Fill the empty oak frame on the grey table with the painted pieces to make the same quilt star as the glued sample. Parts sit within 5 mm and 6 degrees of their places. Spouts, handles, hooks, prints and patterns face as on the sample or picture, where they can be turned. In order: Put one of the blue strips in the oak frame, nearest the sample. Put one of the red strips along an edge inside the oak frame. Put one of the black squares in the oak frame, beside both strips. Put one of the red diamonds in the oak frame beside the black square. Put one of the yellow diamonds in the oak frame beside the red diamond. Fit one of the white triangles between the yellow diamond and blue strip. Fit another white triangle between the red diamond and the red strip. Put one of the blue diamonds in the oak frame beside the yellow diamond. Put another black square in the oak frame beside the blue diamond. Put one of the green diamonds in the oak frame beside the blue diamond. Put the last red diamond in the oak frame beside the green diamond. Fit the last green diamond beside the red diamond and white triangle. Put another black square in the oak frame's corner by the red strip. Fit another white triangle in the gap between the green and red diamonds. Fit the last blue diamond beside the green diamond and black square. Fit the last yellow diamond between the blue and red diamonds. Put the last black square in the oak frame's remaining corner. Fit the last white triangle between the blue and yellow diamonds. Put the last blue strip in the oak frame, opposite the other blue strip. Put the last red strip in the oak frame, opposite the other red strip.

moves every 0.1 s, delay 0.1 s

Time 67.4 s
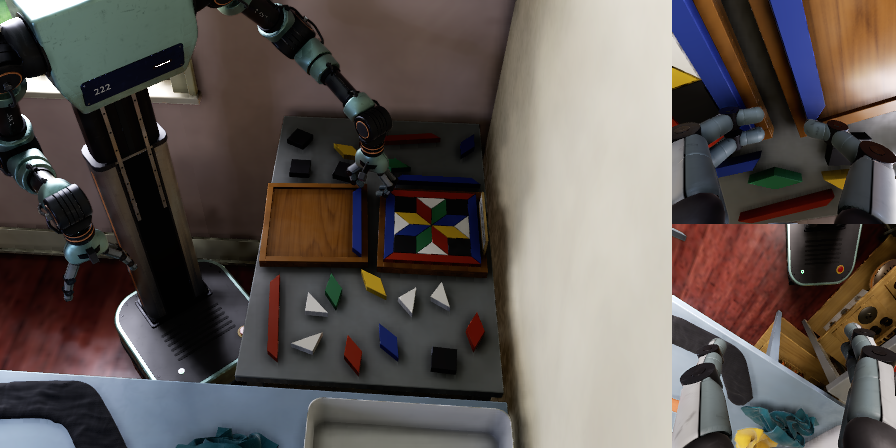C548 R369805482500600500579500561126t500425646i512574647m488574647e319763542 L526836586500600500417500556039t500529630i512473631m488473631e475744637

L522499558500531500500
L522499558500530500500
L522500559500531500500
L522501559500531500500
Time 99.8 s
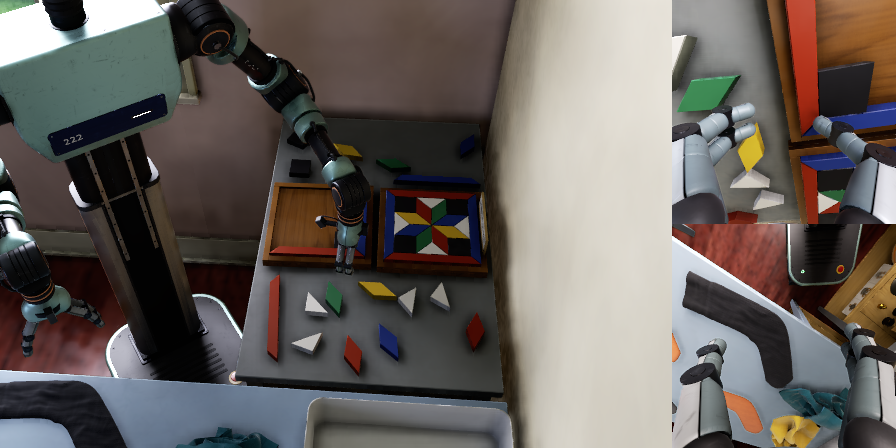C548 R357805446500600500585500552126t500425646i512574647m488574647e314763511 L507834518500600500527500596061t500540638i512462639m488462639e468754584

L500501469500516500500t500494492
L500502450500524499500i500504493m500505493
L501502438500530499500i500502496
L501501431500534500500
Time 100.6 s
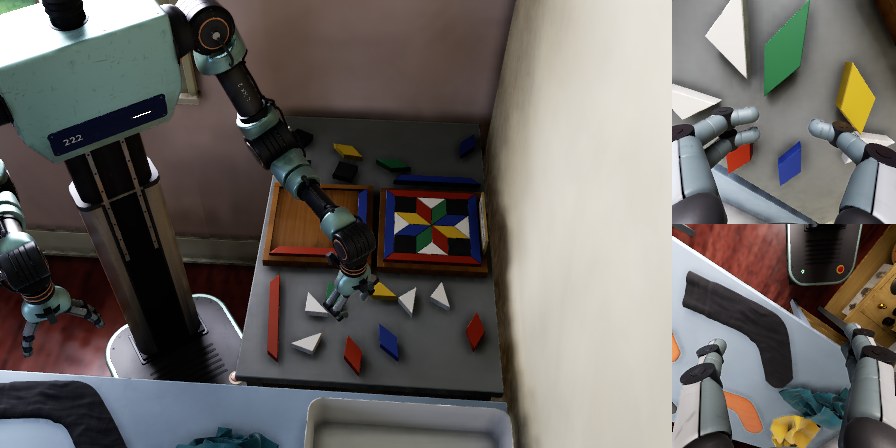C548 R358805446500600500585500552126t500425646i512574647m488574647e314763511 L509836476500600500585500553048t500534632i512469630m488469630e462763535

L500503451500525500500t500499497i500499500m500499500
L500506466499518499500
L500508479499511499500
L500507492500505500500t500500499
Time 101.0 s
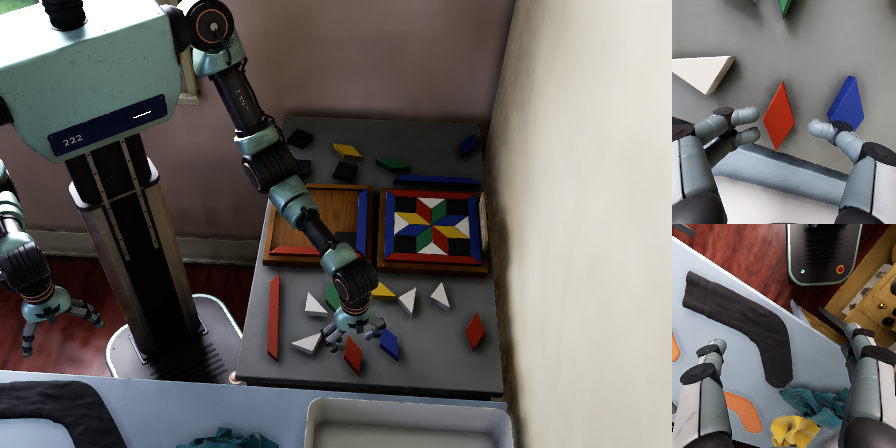C548 R357805446500600500585500552126t500425646i512574647m488574647e314763511 L509838457500600500597500524048t500533630i512468631m488468630e464757519

hold
hold
L499499501
hold
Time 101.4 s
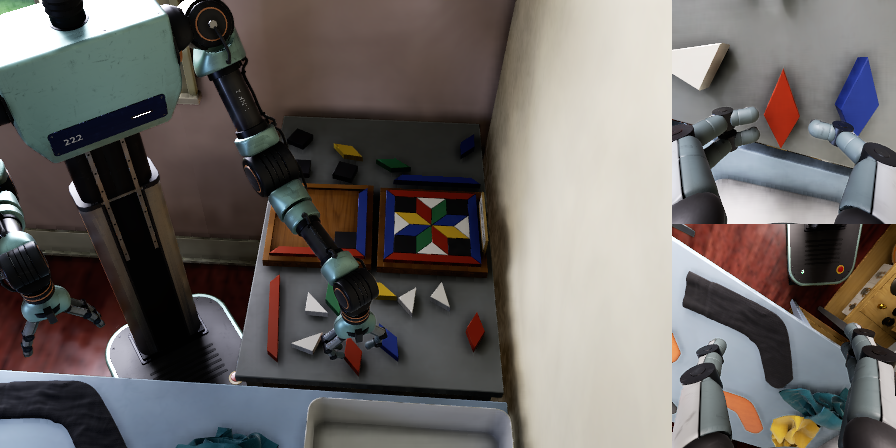C548 R357805446500600500585500552126t500425646i512574647m488574647e314763511 L509839456500600500598500521048t500533629i512468630m488468630e465756517

hold
L499508501499499500500t500495500i500505500m500505500
L498517501499498500500
L498515502t500496500i500505500
L499506500t500494500i500505500m500505500
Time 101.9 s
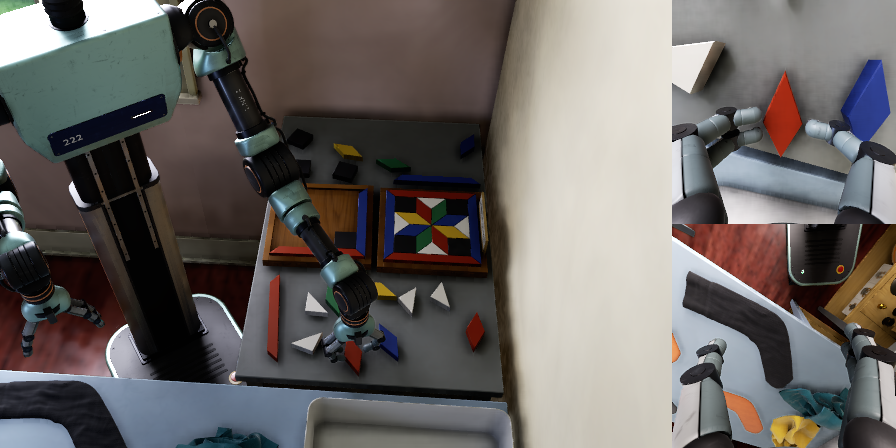C548 R357805446500600500585500552126t500425646i512574647m488574647e314763511 L508844456500600500597500523040t500529629i512472630m488472630e465755515

L500501501i500505500m500505500
Li500505500
Lt500502500i500501500m500500501
Lt500500499i500502499m500501499
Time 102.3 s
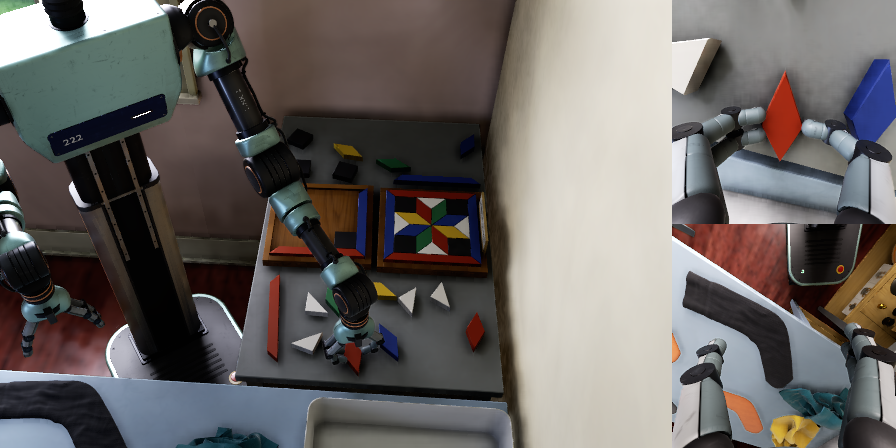C548 R357805446500600500585500552126t500425646i512574647m488574647e314763511 L508845456500600499597500523036t500528630i512475631m488474631e465755515

Lt500497498i500503498m500503498
Lt500495498
Lt500494498i500504499m500504499
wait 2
L499498500i500505499m500504499
L499488500
L499477501
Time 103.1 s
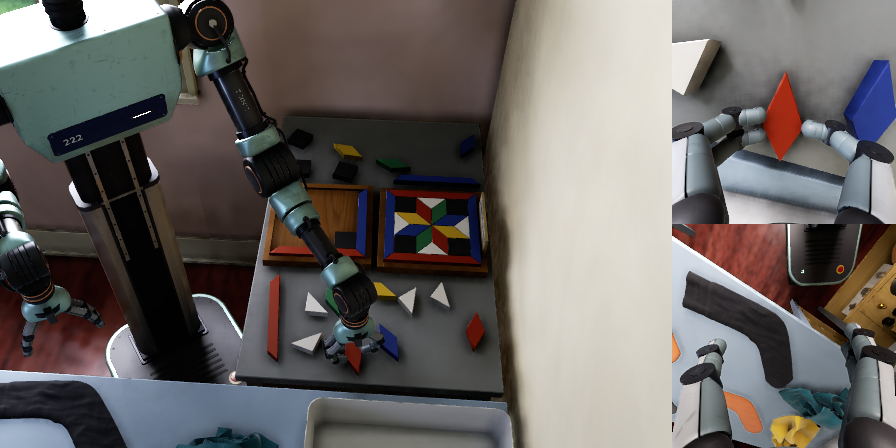C548 R357805446500600500585500552126t500425646i512574647m488574647e314763511 L508844456500600499597500523033t500526629i512476631m488475630e465755516

L499472506
L498475513
L495483526500499500500
L493492538
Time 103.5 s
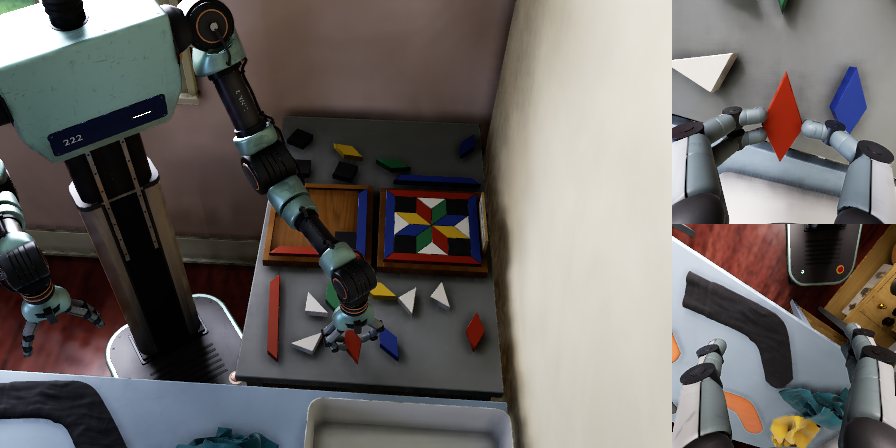C548 R357805446500600500585500552126t500425646i512574647m488574647e314763511 L508834461500600499597500523033t500526629i512476631m488475630e462760525

L490496551501498500500
L489497558500498500500
L488498562500498500500
L488498564500498500500
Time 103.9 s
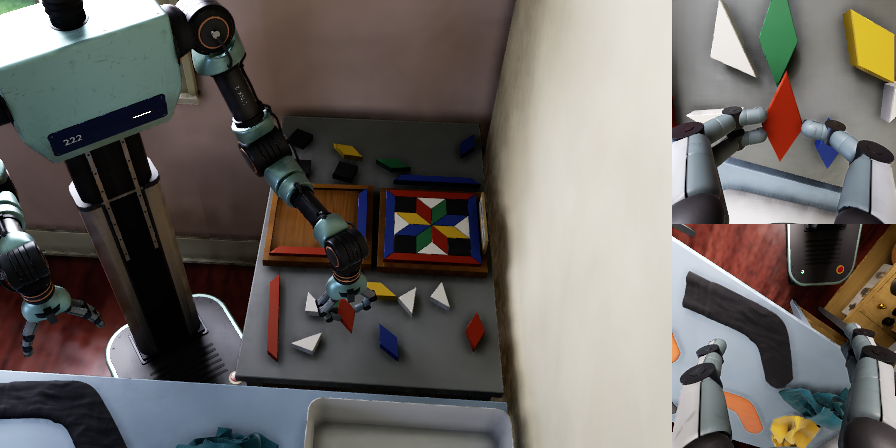C548 R357805446500600500585500552126t500425646i512574647m488574647e314763511 L504833483500600499597500526033t500526629i512476631m488475630e459766549

L489498563500498500500
L489499561500498500500
L488500562500498501500
L488501562500498501500
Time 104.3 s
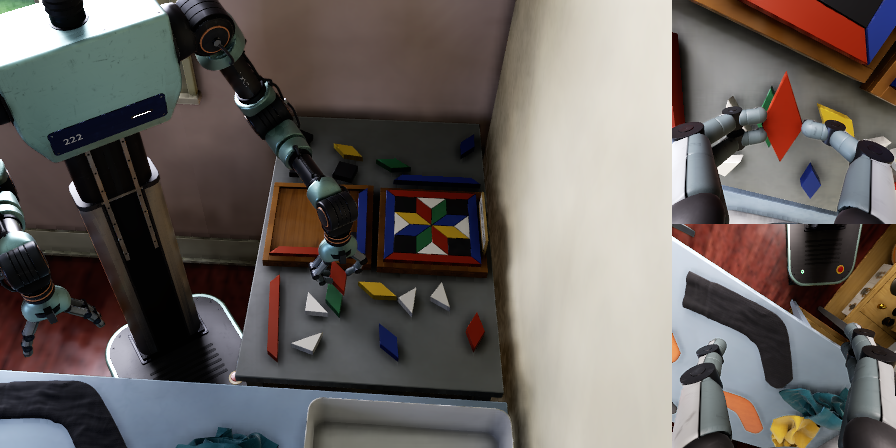C548 R357805446500600500585500552126t500425646i512574647m488574647e314763511 L499833509500600499596500529033t500526629i512476631m488475630e460760577

L489501561500498500500
L489501560500498500500
L489501555
L491502545500498500500
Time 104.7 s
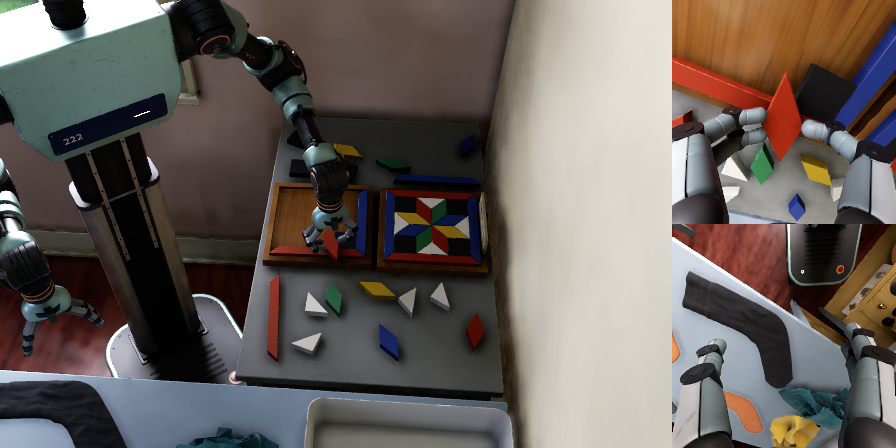C548 R357805446500600500585500552126t500425646i512574647m488574647e314763511 L495834533500600499595500531033t500526629i512476631m488475630e466744600

L493502532
L496502520
L498501509
L499500504501500501500
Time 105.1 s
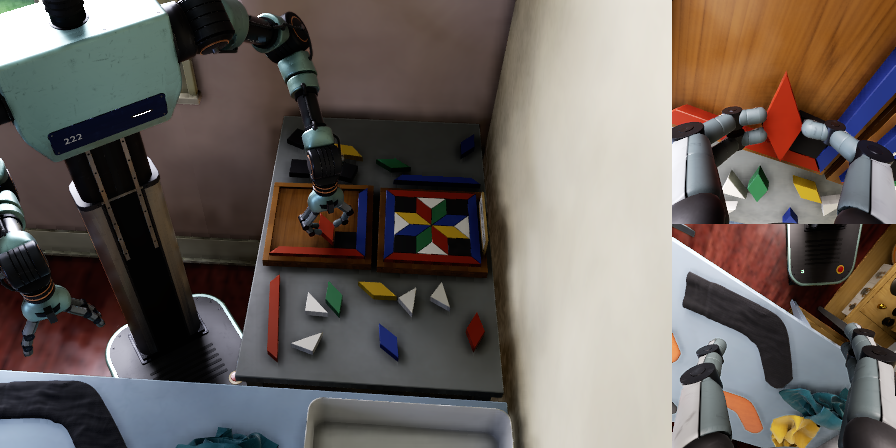C548 R357805446500600500585500552126t500425646i512574647m488574647e314763511 L493835542501600499595500532033t500526629i512476631m488475630e469735606

hold
hold
hold
L499500500
L498500501500499500500
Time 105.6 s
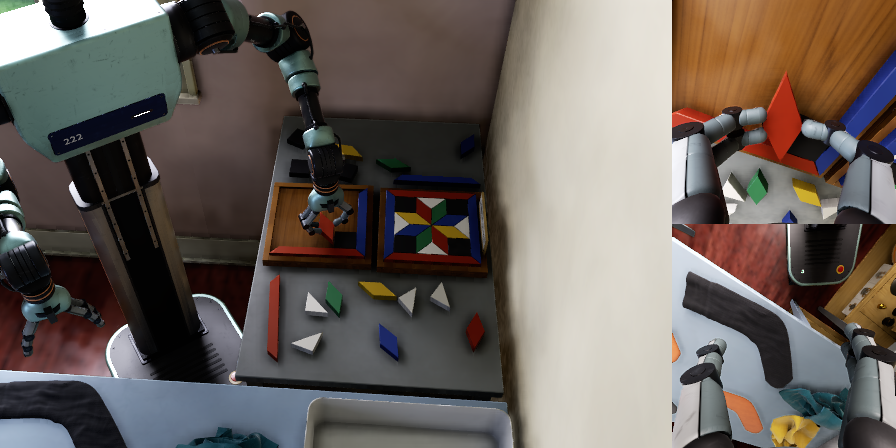C548 R357805446500600500585500552126t500425646i512574647m488574647e314763511 L493835543500600500595500532033t500526629i512476631m488475630e469735606

L498501501
L498503501
L499505500
L499505500
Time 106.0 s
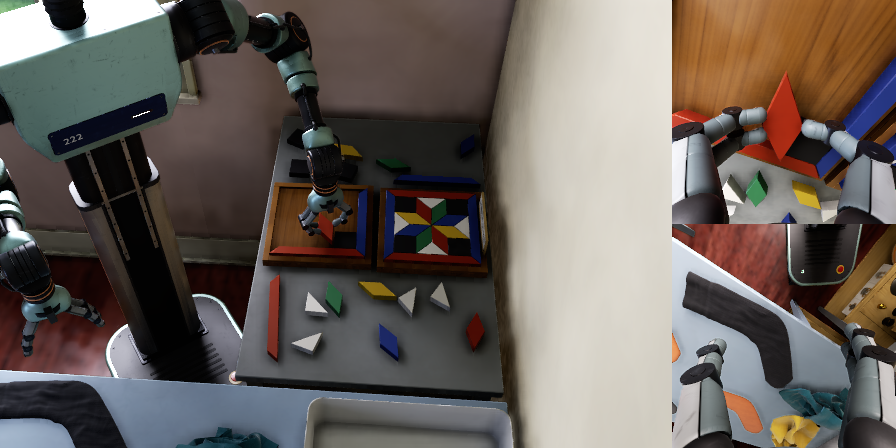C548 R357805446500600500585500552126t500425646i512574647m488574647e314763511 L493836543499600500594501533033t500526629i512476631m488475630e468736606

L499505500
L499505500
L500504499
L502502497
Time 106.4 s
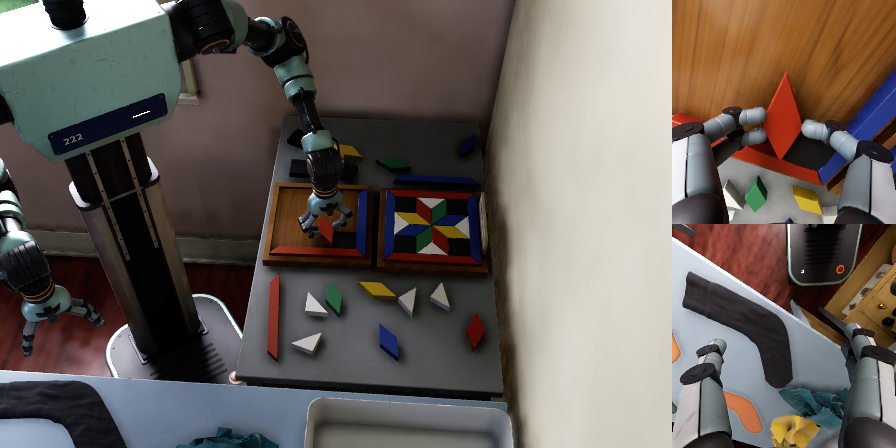C548 R357805446500600500585500552126t500425646i512574647m488574647e314763511 L493838543499600500594501533033t500526629i512476631m488475630e466739605

L502500496
hold
L500499499
hold
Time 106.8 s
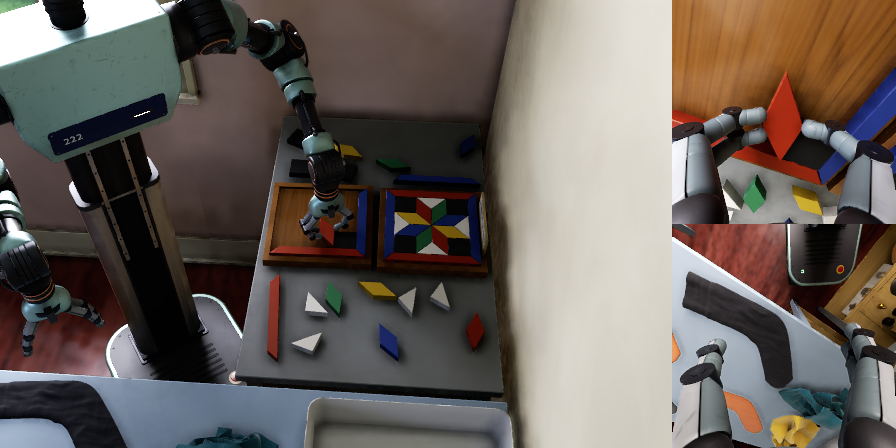C548 R357805446500600500585500552126t500425646i512574647m488574647e314763511 L493839542499600500594501533033t500526629i512476631m488475630e466740604

hold
Lt500497499i500503498m500503499
L500500500t500499500i500501500m500501500
Lt500501500i500499500m500499500
Lt500503500i500497500m500497500
L499499500t500504500i500496500m500496500
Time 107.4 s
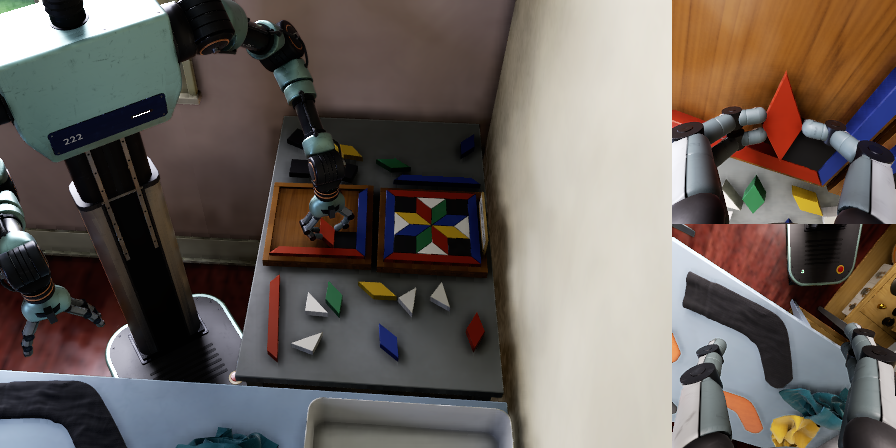C548 R357805446500600500585500552126t500425646i512574647m488574647e314763511 L493839542499600500594501533035t500527629i512475631m488475630e466740604

L500498500t500506500i500494500m500494500
L502494496500498500500
L506491490500495500500t500503500
L515492479500489499500
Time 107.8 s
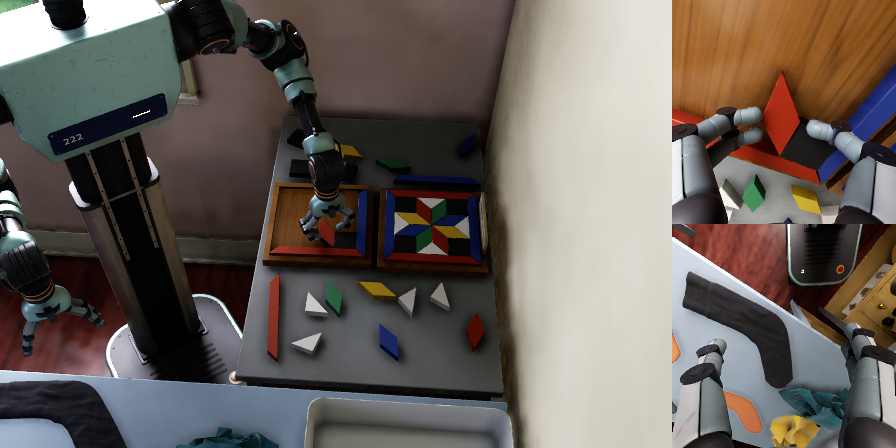C548 R357805446500600500585500552126t500425646i512574647m488574647e314763511 L494838541500600500594500535046t500533629i512469631m488469630e467740604

L523495468500483499500
L531496457500477500500
L536497450500473500500
L539498447500472499500
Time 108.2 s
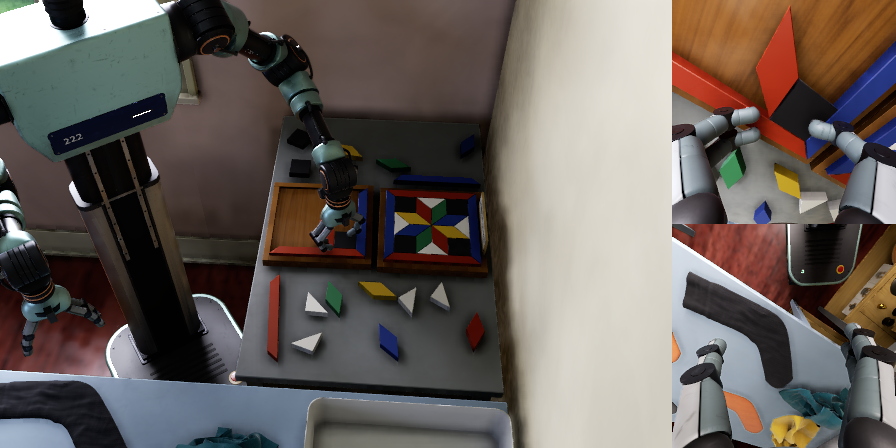C548 R357805447500600500585500552126t500425646i512574647m488574647e314763511 L505836527500600500582500558048t500533629i512469631m488468630e469751589

L538501448500473499500
L534502454500476500500
L528504460500479500500
L519506473500485499500
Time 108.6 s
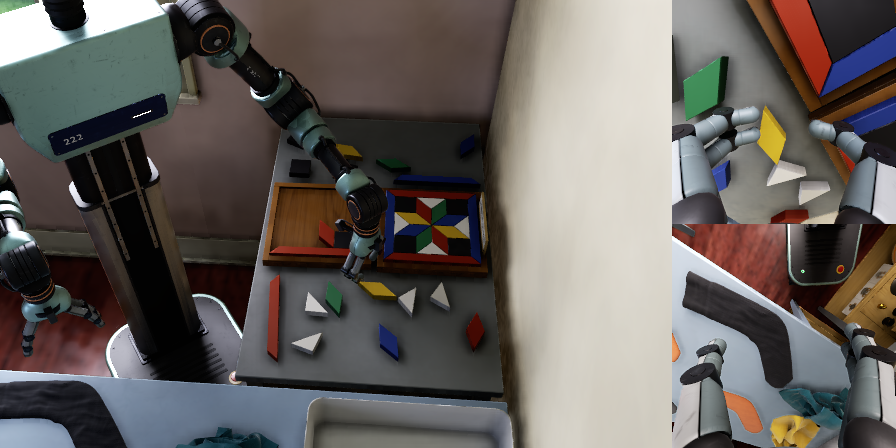C548 R358805446500600500585500552126t500425646i512574647m488574647e314763511 L519837507500600500556500583048t500533629i512468631m488468630e472759565

L512508482500490499500
L505505493
hold
L500499501
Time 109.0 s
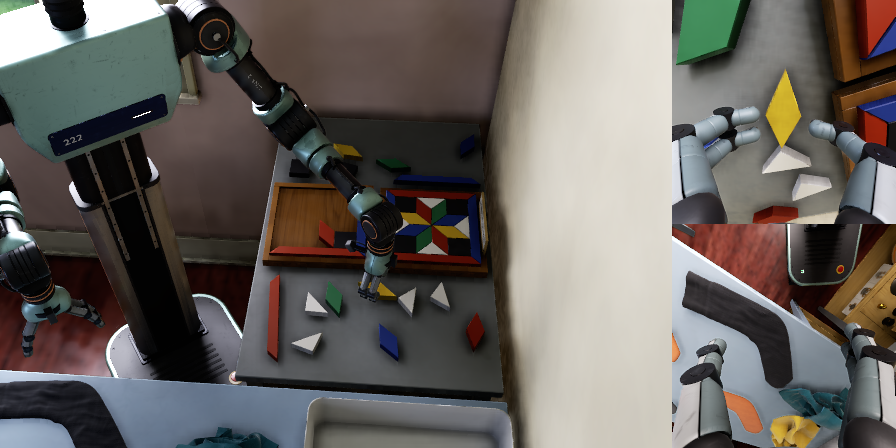C548 R358805446500600500585500552126t500425646i512574647m488574647e314763511 L524840500500600500545500589048t500533629i512468631m488468630e473759557

hold
hold
hold
L500508501t500495500i500505500m500505500
L500516501
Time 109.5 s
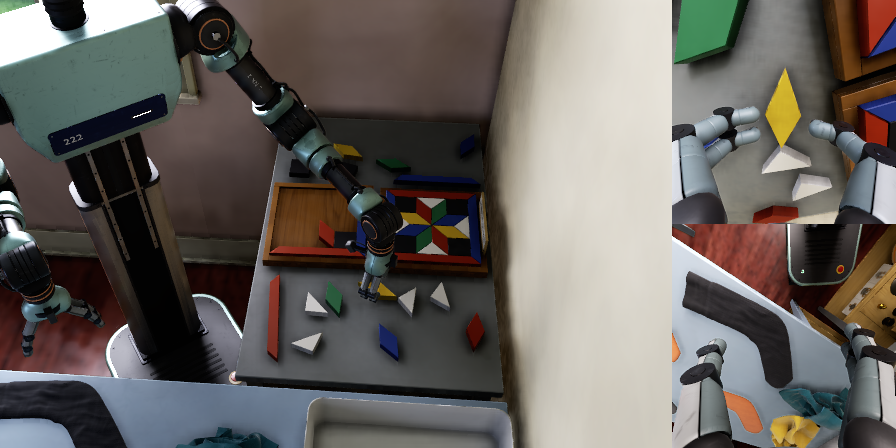C548 R358805446500600500585500552126t500425646i512574647m488574647e314763511 L524840500500600500545500589048t500533629i512469631m488468630e473760557

L499515501i500505500m500505500
L499507501t500494500i500505500m500505500
Li500505500m500505500
Li500501500m500505500
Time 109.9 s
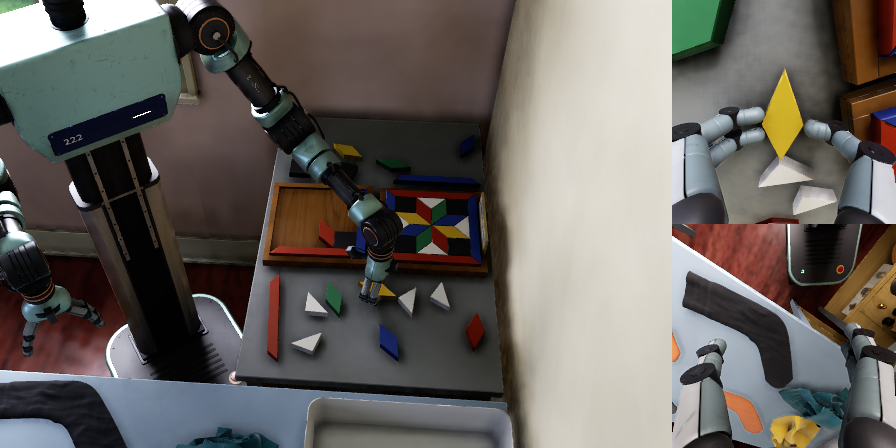C548 R358805446500600500585500552126t500425646i512574647m488574647e314763511 L524845501500600500545500589036t500527629i512474631m488474630e472760555

Lt500501500m500501500
Lt500499499i500503499m500501499
Lt500497498i500505498m500503498
Li500504499m500502499
Lt500496499i500504499m500503499
hold
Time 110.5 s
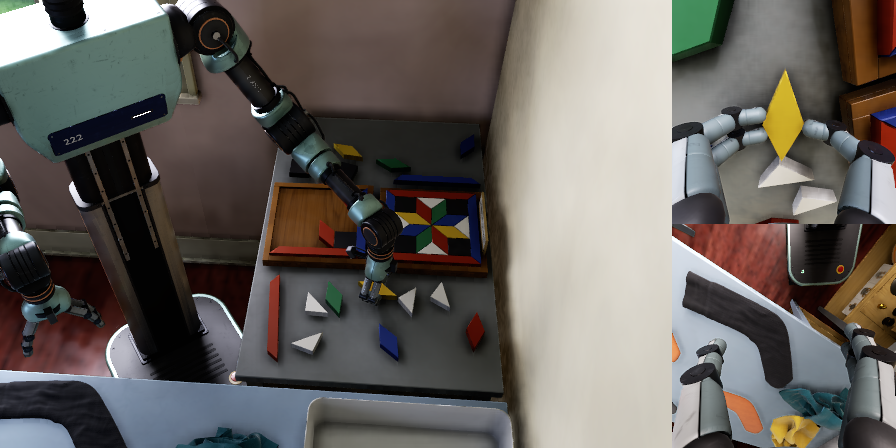C548 R358805446500600500585500552126t500425646i512574647m488574647e314763511 L524845501500600500545500589034t500527629i512475631m488476630e472760555

hold
L499498500
L499488500
L499477501
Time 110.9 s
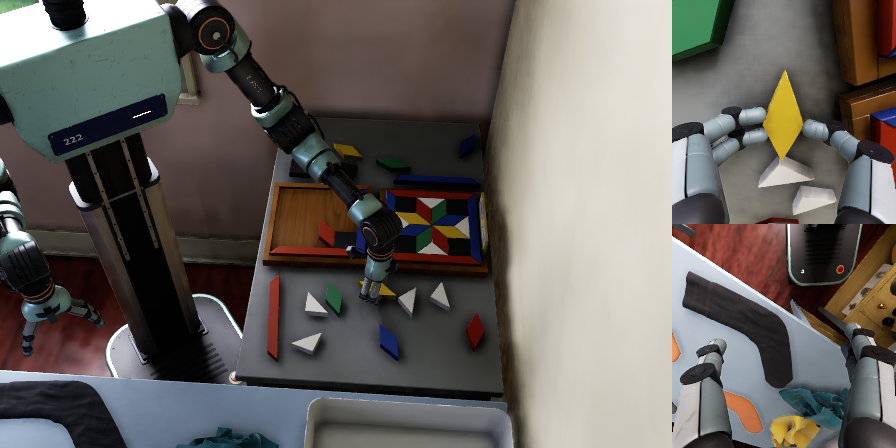C548 R358805446500600500585500552126t500425646i512574647m488574647e314763511 L524843500500600500545500589034t500527629i512475631m488476630e472760555

L498472505
L495475511
L489483521
L485491531
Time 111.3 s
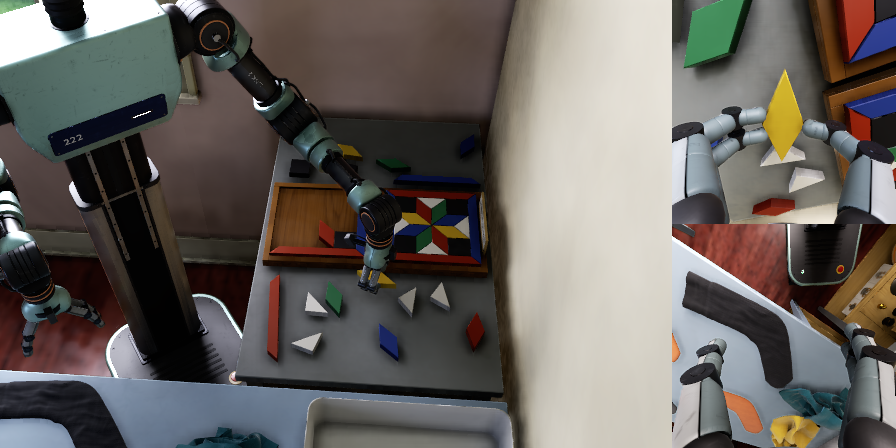C548 R358805446500600500585500552126t500425646i512574647m488574647e314763511 L522834505500600500545500589034t500527629i512475631m488476630e473758565

L480496542500499500500
L477497548
L475498551
L475498551t500496498
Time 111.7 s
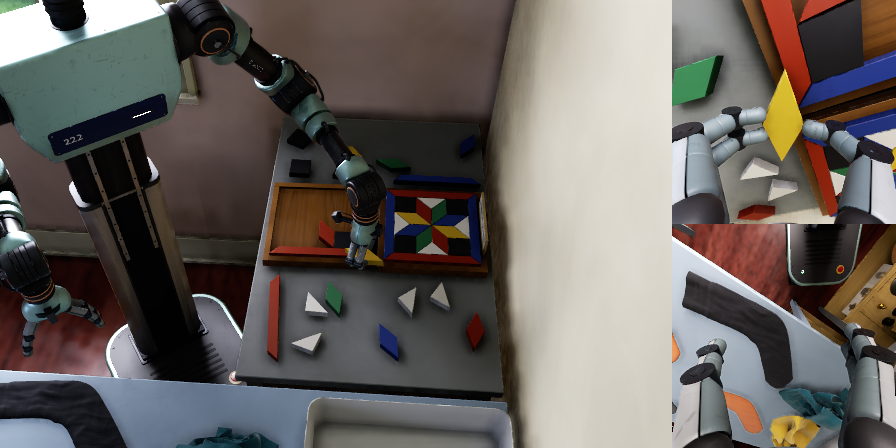C548 R358805446500600500585500552126t500425646i512574647m488574647e314763511 L514833523501600500545500589034t500527629i512475631m488476630e473749587

L475500551
L475501550
L477502544500499500500i500504499
L481502536
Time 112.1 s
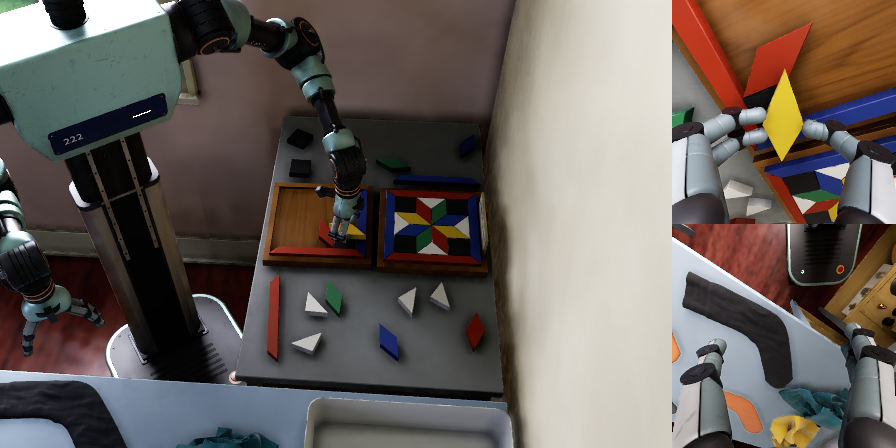C548 R357805446500600500585500552126t500425646i512574647m488574647e314763511 L504834543501600500544500590033t500527629i512475631m488476630e476732604

L486502526
L491502517500500501500
L496501508
hold
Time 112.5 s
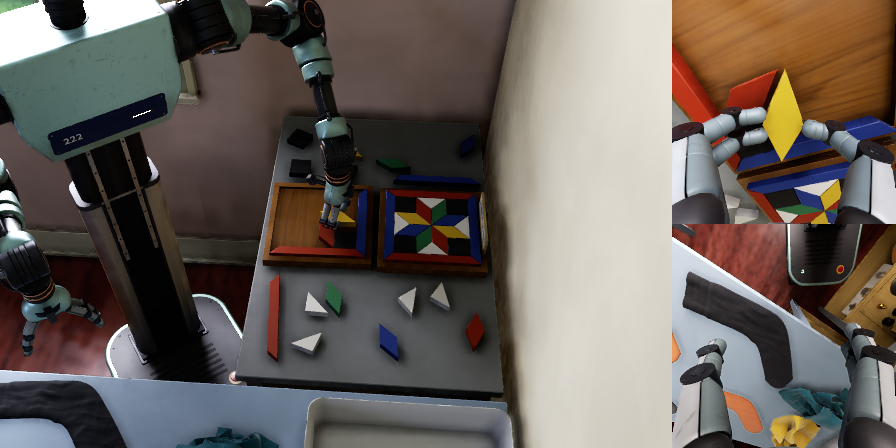C548 R357805446500600500585500552126t500425646i512574647m488574647e314763511 L500835551500600500544500590033t500527629i512475631m488476630e478725608

hold
hold
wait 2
L499499499500502500500
L499501498
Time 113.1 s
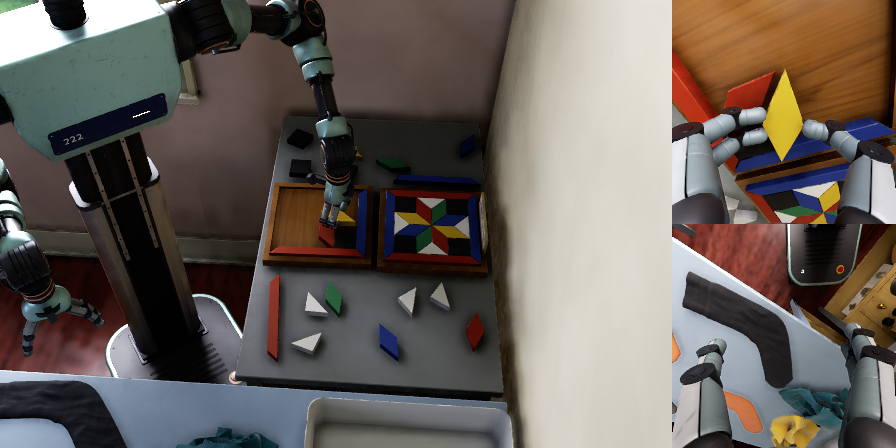C548 R358805446500600500585500552126t500425646i512574647m488574647e314763511 L500835551500600500545500589033t500527629i512475631m488476630e478725608

L499503499
L499504499
L499505500500500499500
L499505500
